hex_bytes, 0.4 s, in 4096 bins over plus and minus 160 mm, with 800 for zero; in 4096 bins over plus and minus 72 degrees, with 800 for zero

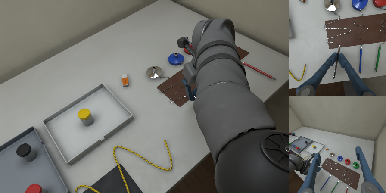R 230 231 629, -83 50 26, 30 0 95, 124. L 97 550 432, -8 98 18, 93 1 37, 6. Camera 618, -9 78 62, 99 11 0

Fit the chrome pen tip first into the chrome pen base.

800800800800800800000A507756AB8169CC7ECF18
